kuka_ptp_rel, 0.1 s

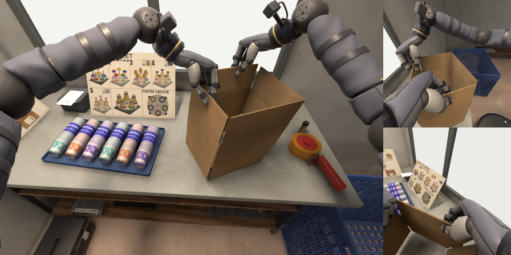R joints 82 28 -55 64 87 -75 12, 677 -106 1100, -19 38 -91, 89 46 0, 0, tips 15 38 124, 20 51 125, 4 50 125, -13 50 121, -29 50 110. L joints 94 28 -82 80 127 -67 -4, 517 -16 1102, -47 -24 -85, -45 89 -1, 0, tips 15 -39 124, 22 -52 126, 4 -51 126, -13 -50 122, -29 -49 109. Torso joints 678. Base. Head 4 46. Camera 132 5 1391, 69 4 -72, 6 -100 0

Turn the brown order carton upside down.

R: PTP_REL {A1 0.46, A2 -0.54, A3 -0.52, A4 -0.89, A5 -0.36, A6 -0.57, A7 -0.46}
L: PTP_REL {A1 -0.85, A2 0.13, A3 0.43, A4 -0.19, A5 0.28, A6 0.53, A7 -0.59}
